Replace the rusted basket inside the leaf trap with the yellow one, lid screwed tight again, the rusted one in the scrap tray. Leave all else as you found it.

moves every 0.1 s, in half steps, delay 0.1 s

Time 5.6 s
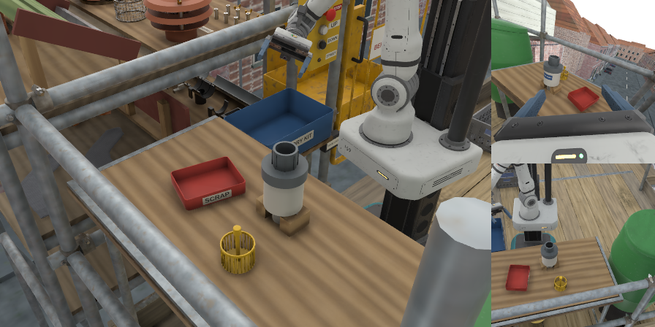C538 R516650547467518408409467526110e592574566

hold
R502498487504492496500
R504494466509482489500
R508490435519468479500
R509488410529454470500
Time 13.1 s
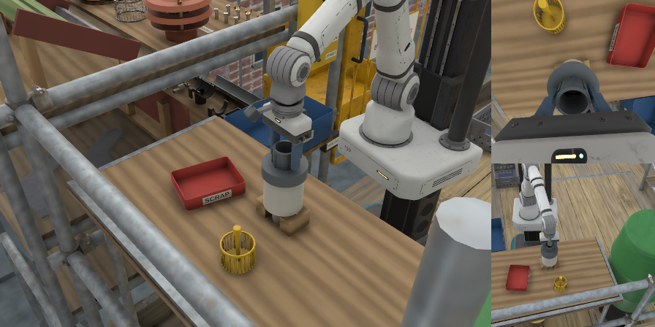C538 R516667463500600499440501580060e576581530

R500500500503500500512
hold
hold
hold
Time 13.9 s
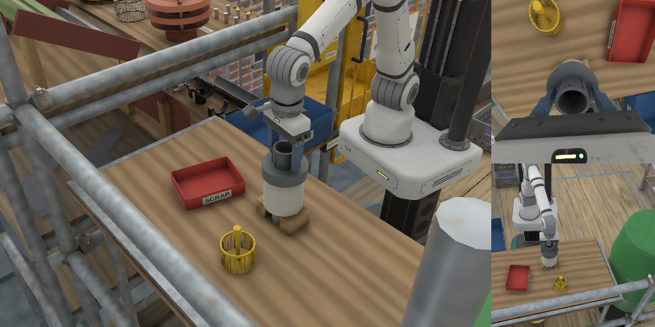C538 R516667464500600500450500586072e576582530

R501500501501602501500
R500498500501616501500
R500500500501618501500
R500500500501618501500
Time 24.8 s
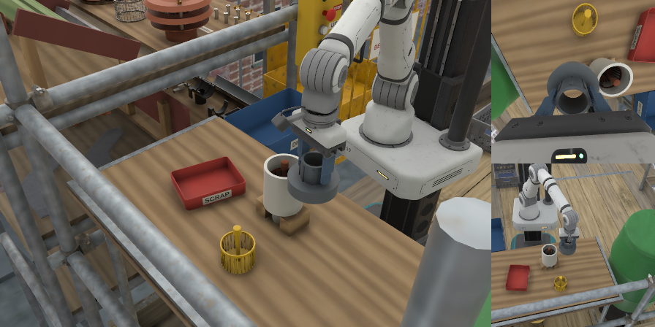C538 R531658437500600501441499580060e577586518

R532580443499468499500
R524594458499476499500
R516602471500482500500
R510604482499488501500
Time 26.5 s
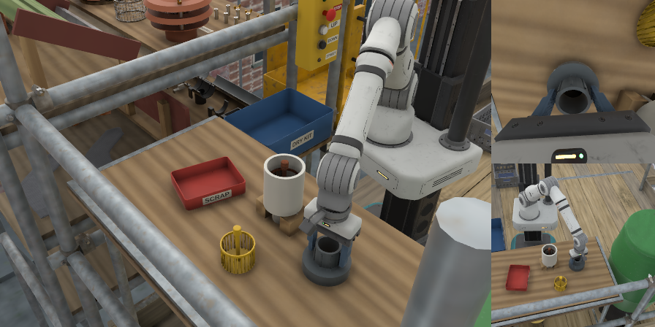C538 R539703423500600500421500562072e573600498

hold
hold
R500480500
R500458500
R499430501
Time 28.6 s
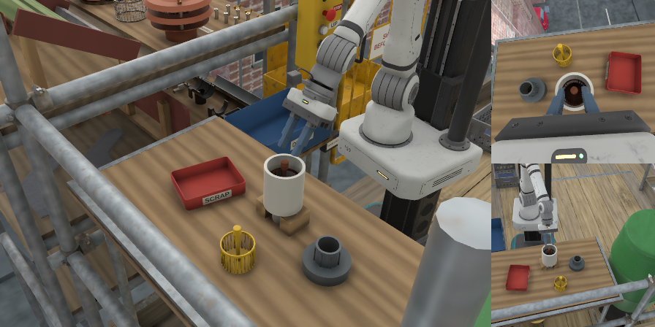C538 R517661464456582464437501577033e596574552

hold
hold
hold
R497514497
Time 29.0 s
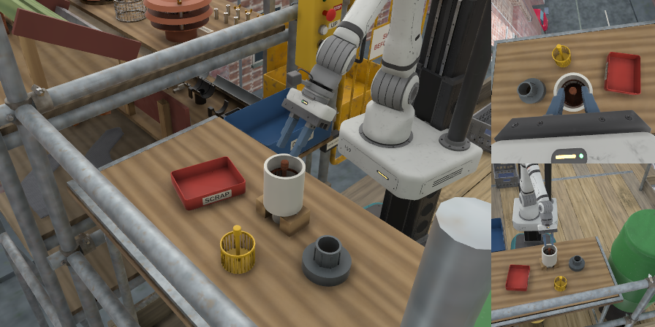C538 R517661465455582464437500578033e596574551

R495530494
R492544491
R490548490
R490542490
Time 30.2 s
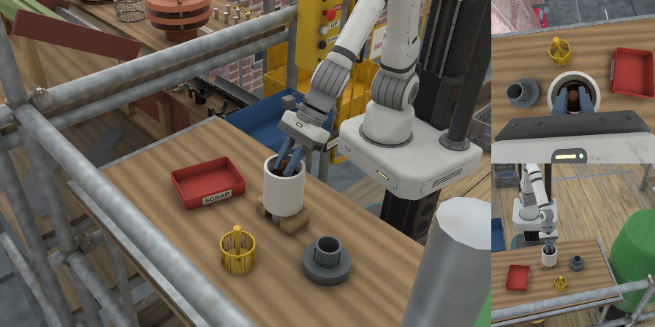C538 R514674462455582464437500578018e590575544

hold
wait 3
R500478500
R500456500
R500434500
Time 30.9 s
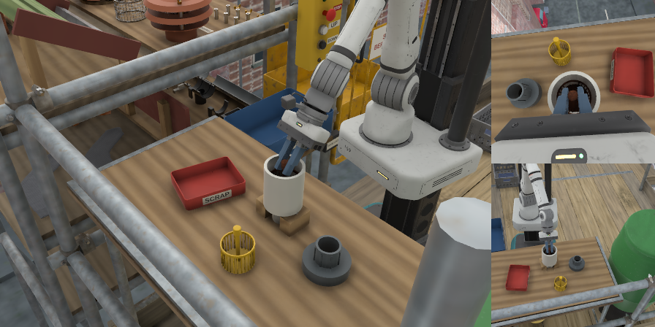C538 R514673462455582464437500578016e590575544

R500422500
R500414500
R500414500
R491418503500502500500
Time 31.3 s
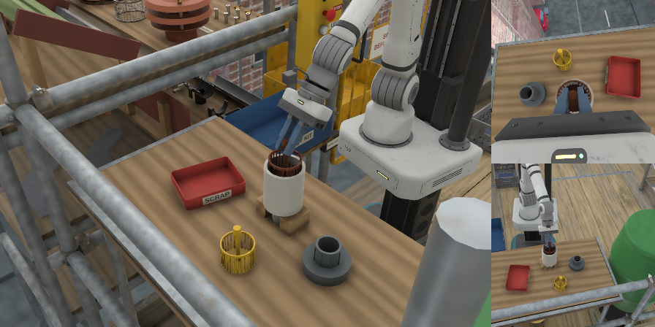C538 R515657462455582464437500578016e595574550

R483428508500504500500
R463448521500510500500
R442474535500516500500
R424504544500520500500
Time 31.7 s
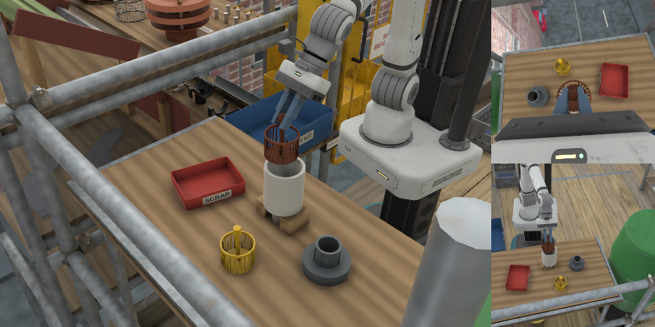C538 R511642464454582465440500580016e597574553

R415524550500522500500
R413538551500522500500
R416544551501522501500
R418550550500522503500
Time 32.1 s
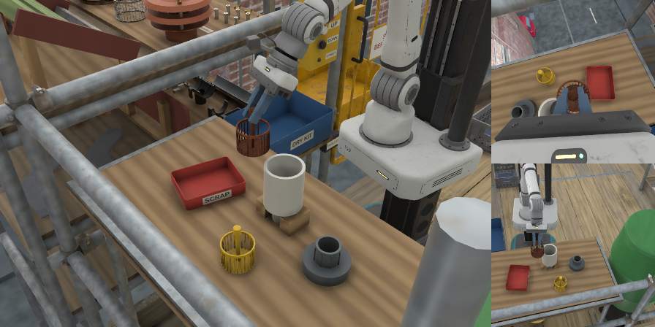C538 R494646474450582472452501588016e591575549

R422552548500522503500
R425558546500520500500
R429564544500518500500
R439574538501516501500
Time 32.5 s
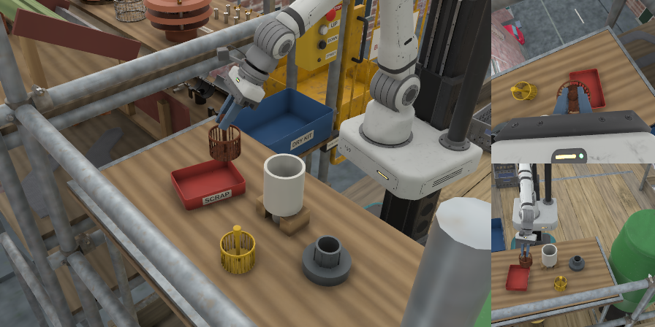C538 R477657484446582480466500594016e580577545

R452580531501514501500
R471572519
R486556511500504500500
R496530504
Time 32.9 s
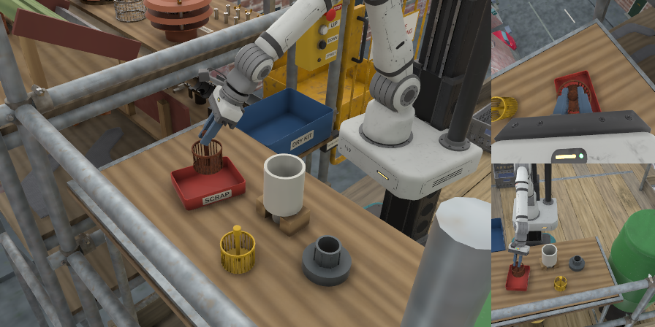C538 R466673490445582486475500597016e569581540

R500512500
hold
hold
hold
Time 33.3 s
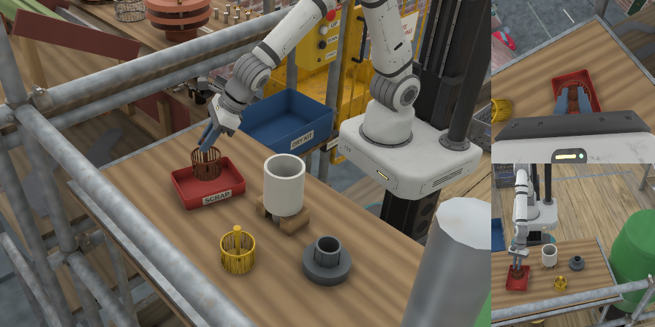C538 R465677491444582486476500597016e567582539

R500518500
R499536501
R496552501
R496552501
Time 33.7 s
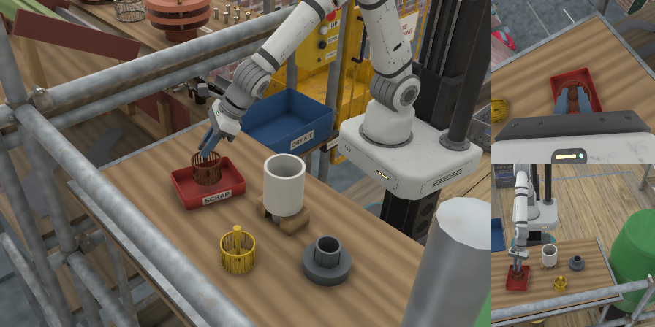C538 R465682491444582486476500597016e565583538

R499542501
R500528500
hold
R500504500
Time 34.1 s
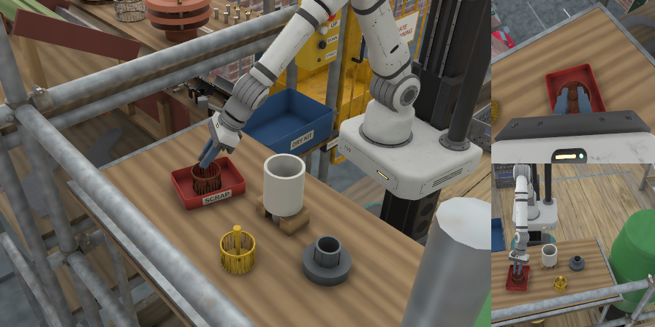C538 R464691491445582486476500597016e561585536

hold
hold
R500500500500500500517
hold
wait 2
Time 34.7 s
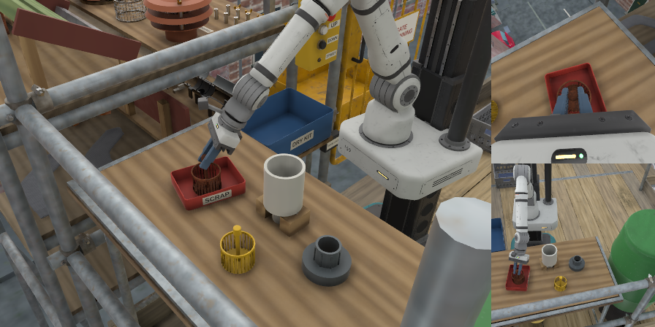C538 R464691491445582486476500597022e561586536

hold
hold
R500498500
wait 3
R500478500
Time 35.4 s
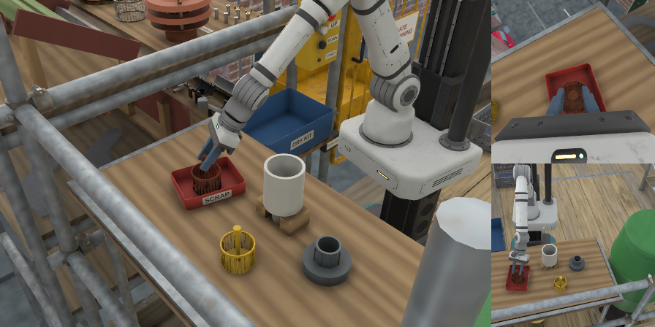C538 R464691491445582486476500597033e561586536

R501458499
R504444493
R509448480500496500500
R518456452501488499500
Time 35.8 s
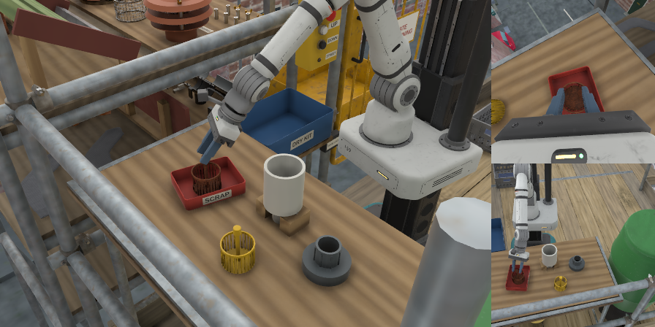C538 R465683490444582486476500597033e564584537

R531470425500482497500
R538484404500480497500
R541496398500478497500
R543502397501478499500
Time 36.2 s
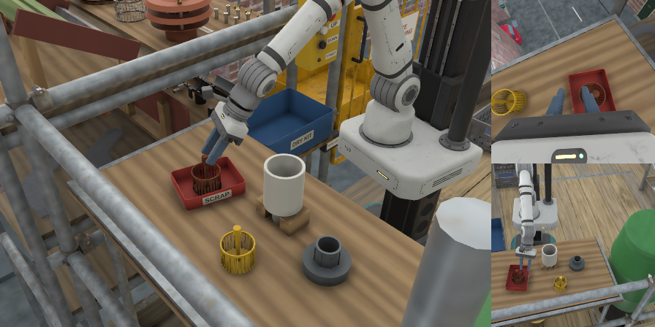C538 R471676476447583481466500594033e568583535

R543506397500478497500
R543506397500478497500
R543506397500478497500
R544506398500478497500
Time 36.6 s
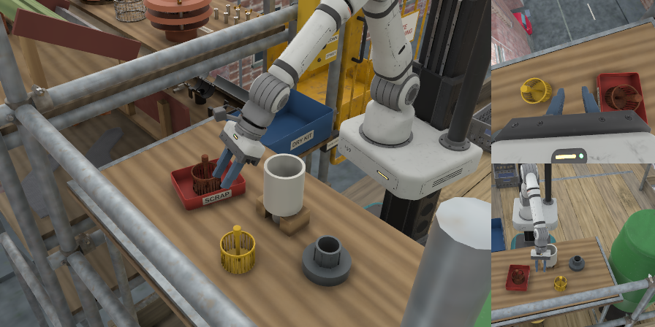C538 R480677454452584473451500587033e568585527

R541506401500478497500
R535506418501480499500
R526504437500486500500
R515500464499492499500
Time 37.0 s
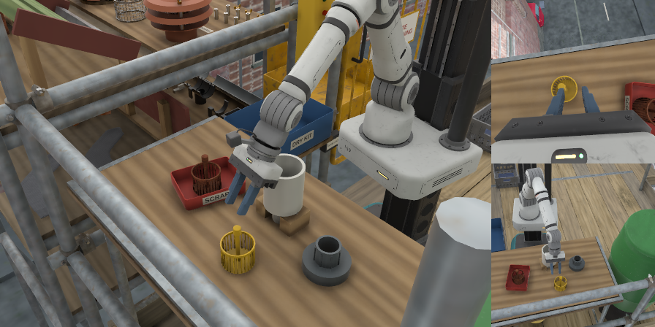C538 R489679434458585468438500579033e567589518

R506500486
hold
hold
hold
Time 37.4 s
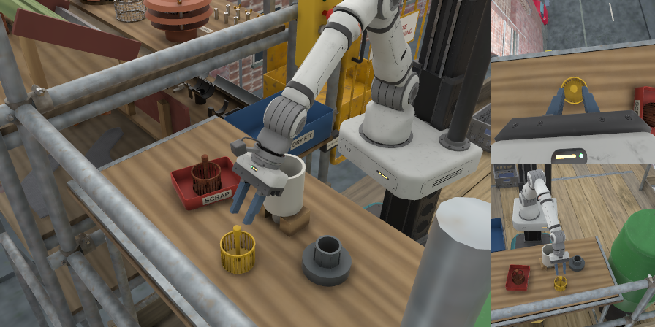C538 R491679429460585466436500576033e567591516

R497514497
R493530493
R490544490
R489546488
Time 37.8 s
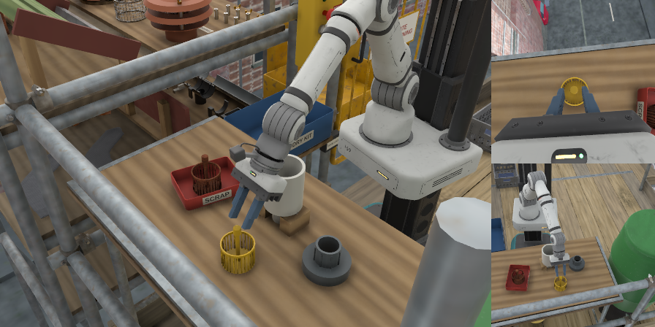C538 R490683428460585466436500576033e566592514

R490540490
R493532493
R494518497
hold
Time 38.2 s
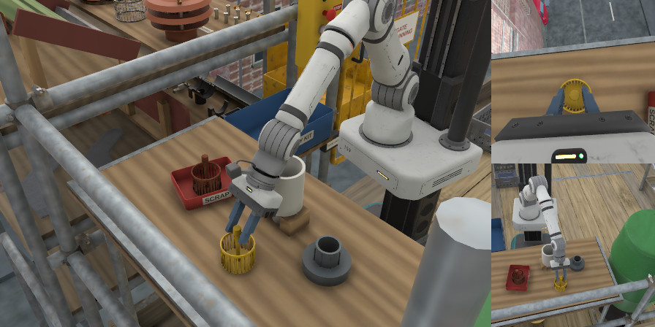C538 R488691426460585466436500577033e563596510

hold
R500498500500500500467
hold
hold
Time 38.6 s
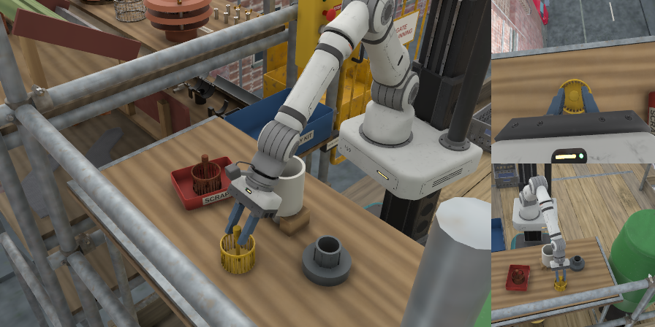C538 R488691426460585466436500577027e562596510

hold
hold
hold
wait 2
R503478500
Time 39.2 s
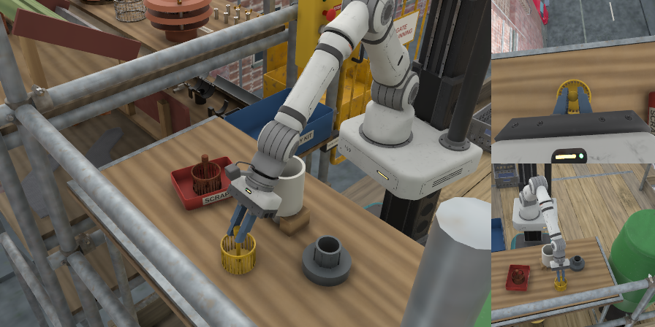C538 R488691426460585466436500577017e562596510

R503454500
R503426503
R503410506
R507398510
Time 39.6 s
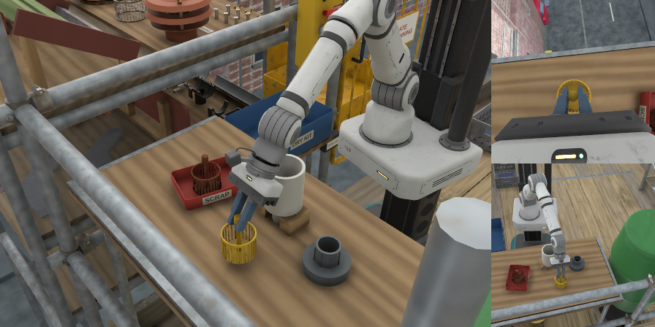C538 R488680426460585466436500576017e564594512

R514396517
R519400526
R526406536
R538418549
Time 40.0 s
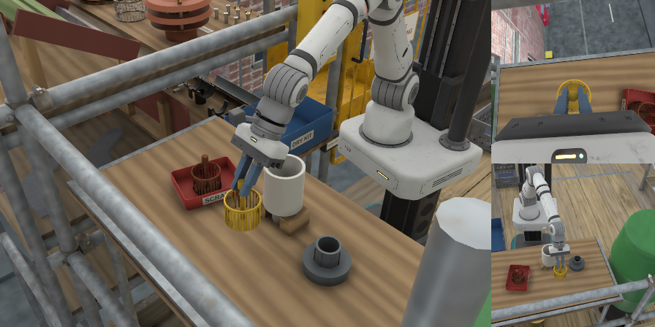C538 R491659431460585466436500576017e570587520

R548430562500502500500
R554450572
R558468580
R561482583
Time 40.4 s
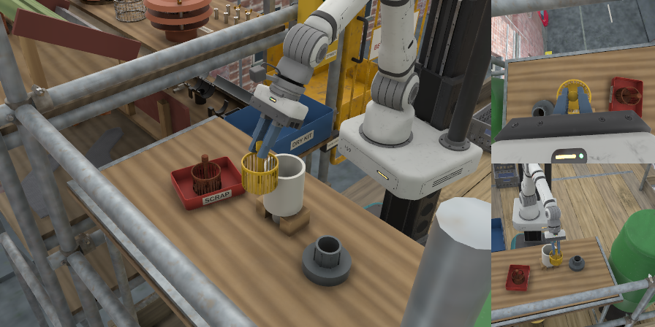C538 R501646445459585466436500577017e581579534

R561492580501502499500
R550506565
R535516546
R518516525
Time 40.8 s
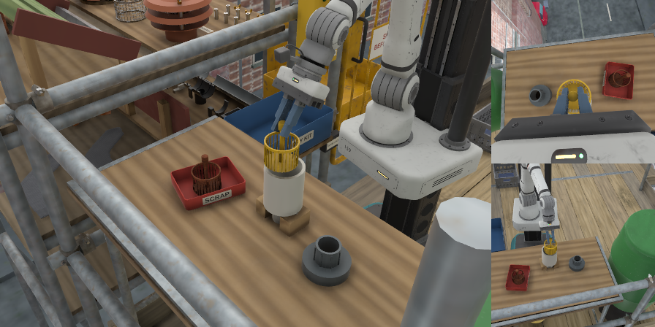C538 R513645460459585466437500577017e593574548

R505508509
hold
hold
R500500500
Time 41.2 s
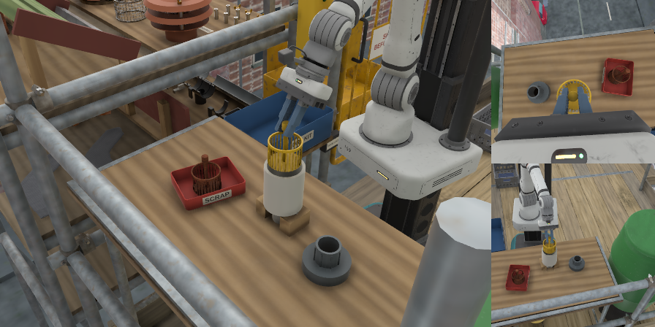C538 R514647462459585466437500577017e595574551

hold
R500502500
R501510501
R501518501
R501524501
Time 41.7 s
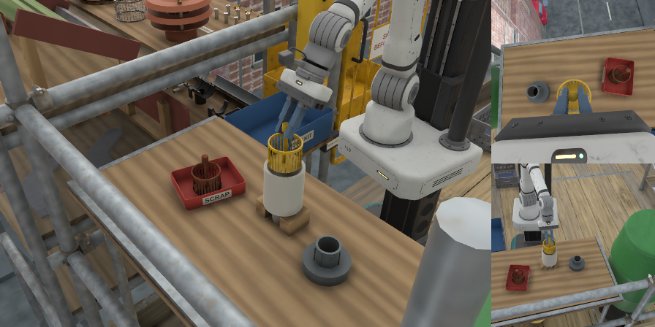C538 R514649462459585467437500577017e595574551

R500528500
R500538500
R500550500
R500560500
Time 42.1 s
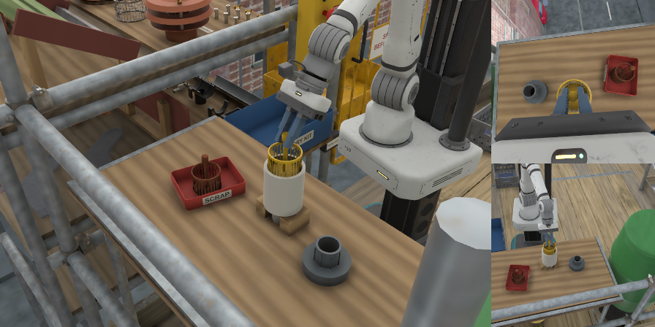C538 R514656462459585466437500577017e594574549

R501564501
R501562501
R501556501
R500542500
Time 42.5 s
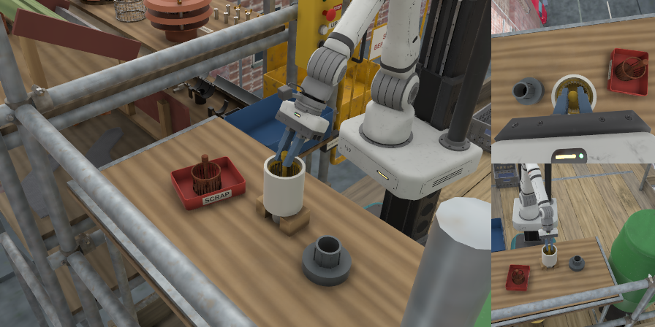C538 R514669462459585467437500578017e591575545

R501528501
R501514501
hold
hold
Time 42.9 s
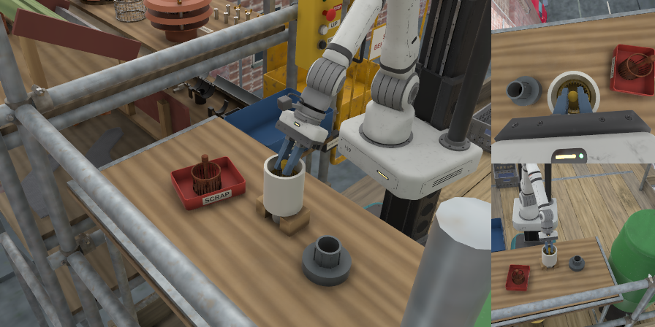C538 R514674462459585466437501578017e589576543

R500504500500500500514
hold
hold
hold
hold
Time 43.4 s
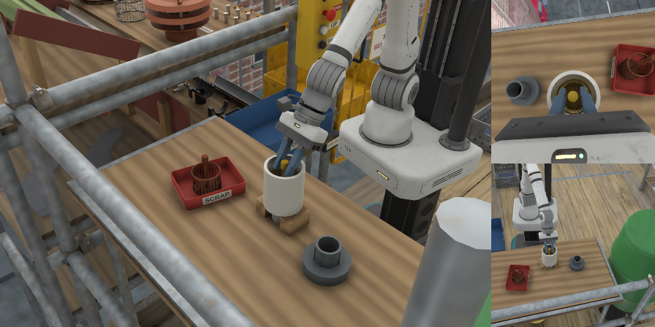C538 R514675462459585466437500578031e589576543

hold
hold
hold
R500480500
R500458500
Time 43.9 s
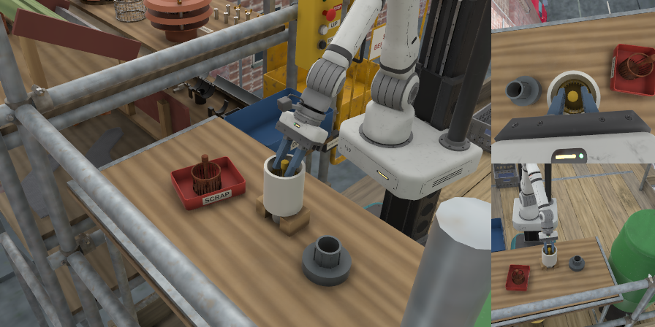C538 R514674462459585466437500578031e589576543

R503444494501500499500
R509442483504498496500
R523456460512494489500
R539474436518490481500
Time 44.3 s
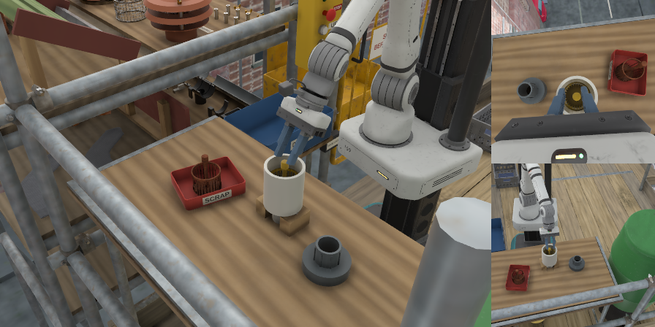C538 R516663460461586468436500577031e591575546

R549496418522488474500
R552510413524486472540
R554520414525484474540
R552528415523484475540
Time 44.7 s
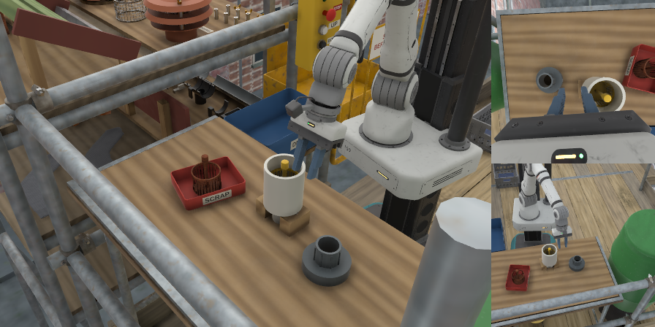C538 R526663443480596480429500570033e585578533

R549544421523488478536
R543562432520490481500
R533578447516490485500
R522584465512494489500
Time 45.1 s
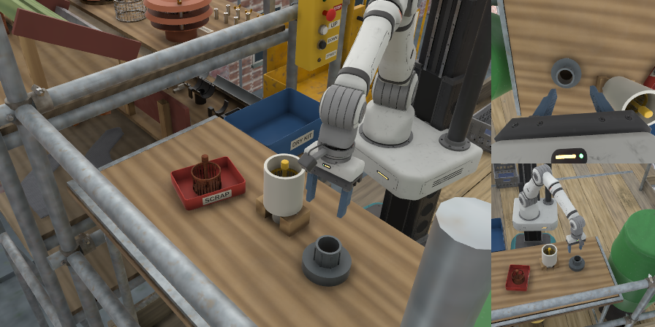C538 R536673427496600496423500564069e579588512

R513574482506496495500
R506558492
R501532499
hold
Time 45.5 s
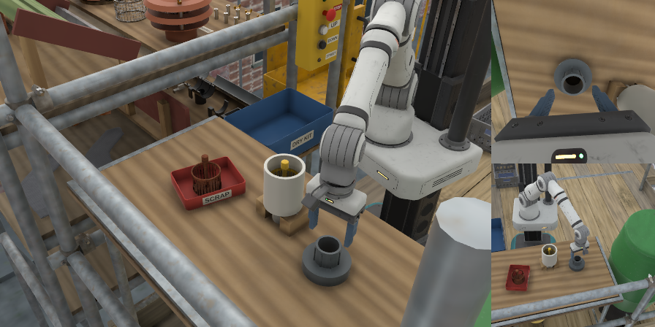C538 R539688423500600500421500562074e576596502

R500502500500500500500
hold
hold
hold
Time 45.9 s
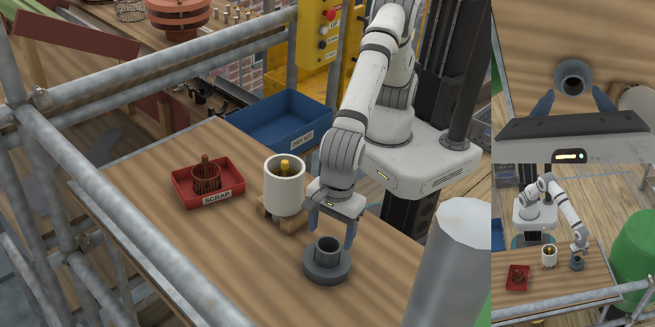C538 R539689423500600500421500562074e575596502

hold
hold
R500516500
R500534500
R500552500
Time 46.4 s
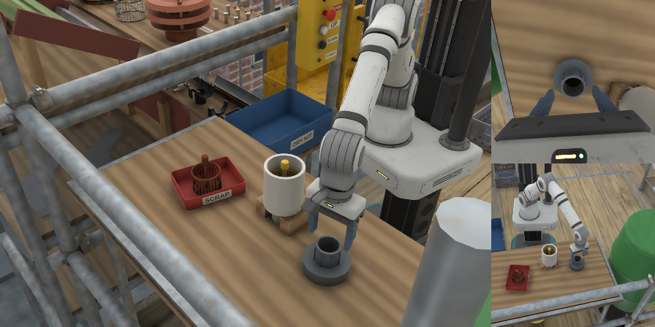C538 R539691423500600500421500562074e575596502

R500558500
R500552500
R500538500
R501520501
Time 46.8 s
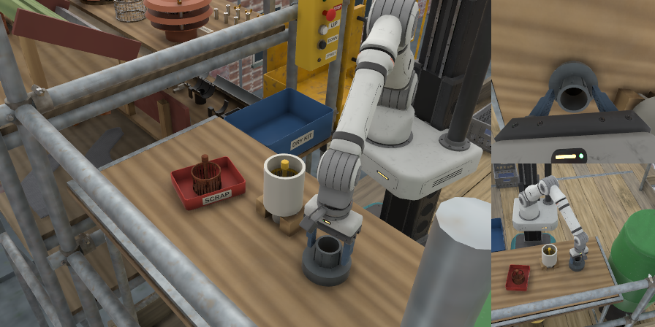C538 R539702423500600500421500562074e574600498

hold
R500500500
R500500500500500500460
R500500500500500500460
R500498500500500500460
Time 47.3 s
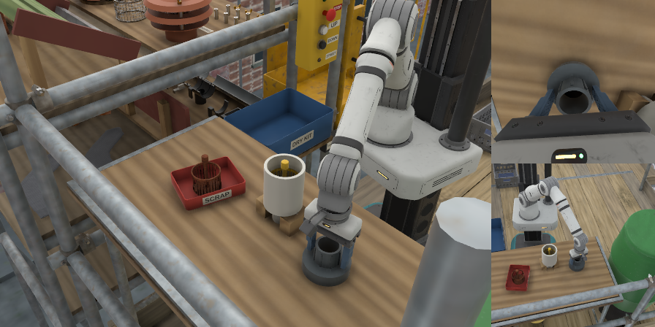C538 R539704423500600500421500562074e573601497

hold
R500500500500500500460
R500500500500500500490
R500500500500500500490
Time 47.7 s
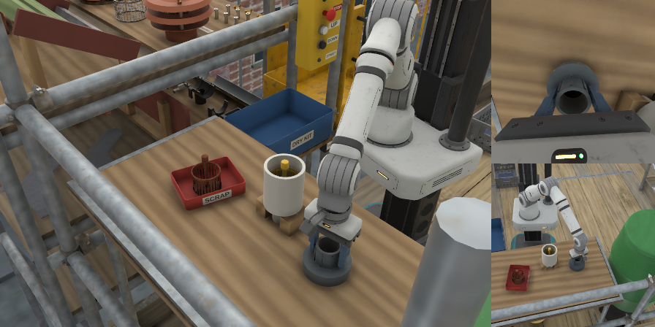C538 R539704423500600500421500562060e573600497

R500500500500500500490
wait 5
R500476500
R499448501
R498418504
R497400506500502500500
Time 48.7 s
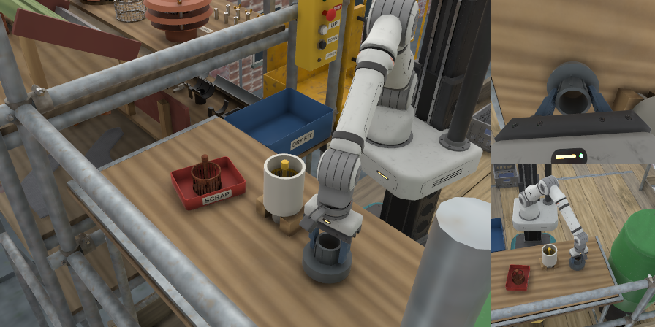C538 R539699423500600500421500562060e574599499

R493388510500504500500
R488386519500504500500
R482392533500506500500
R476398545500508500500
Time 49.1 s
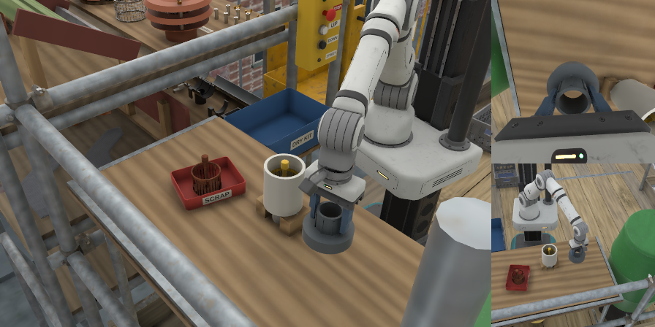C538 R537676426500600500422500563060e576592506

R468412560501512499500
R459428574501514499500
R451452588500518500500
R447470596500520500500
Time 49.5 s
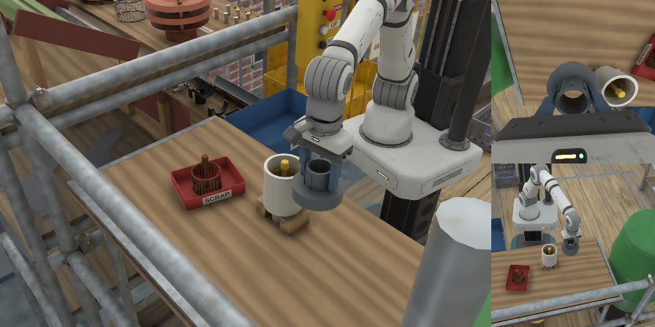C538 R531658438500600500428501569060e577586517

R447488599501520501500
R449502592501518501500
R462520568501512501500
R477532543501508499500
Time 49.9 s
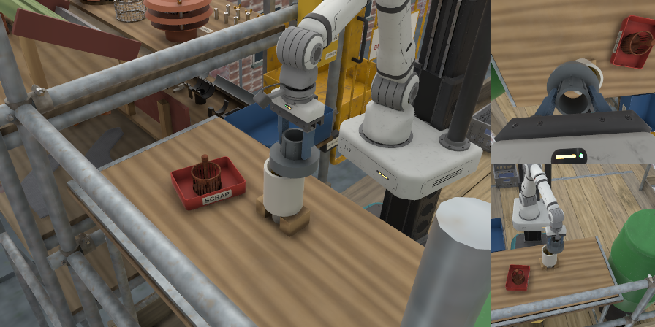C538 R519654458500600499438500579060e577581529

R491526520
R497512506
R500502500
hold
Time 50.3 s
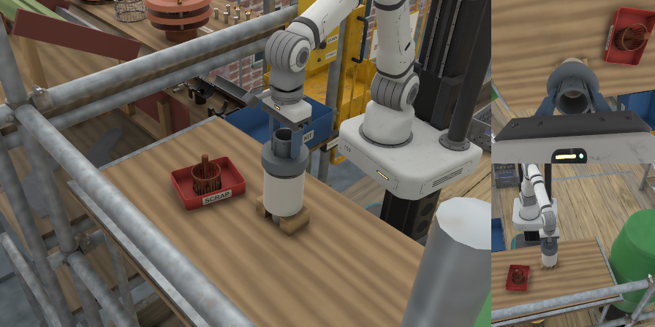C538 R516659464501600500441500581060e577581531

hold
hold
R500508500
R501518501
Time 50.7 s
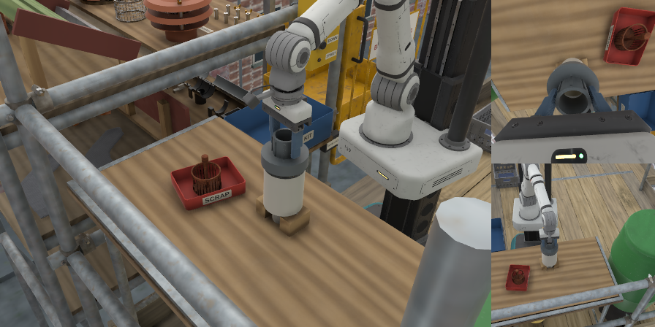C538 R516659464500600500441500581060e577581531

R501526501
R501526501
R500522500
R500520500
